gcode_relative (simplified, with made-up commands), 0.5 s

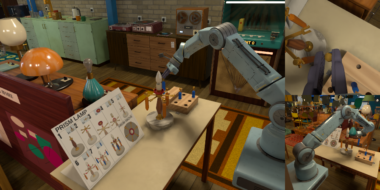R 713 -203 244, 49 46 -74, 68 -73 -1, 13. Camera 114 850 760, 52 -71 -47, -82 -56 -6

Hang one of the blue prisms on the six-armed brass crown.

G91 G1 X33.4 Y64.0 Z-27.4 A0.1 B-0.1 C13.4 S0.0
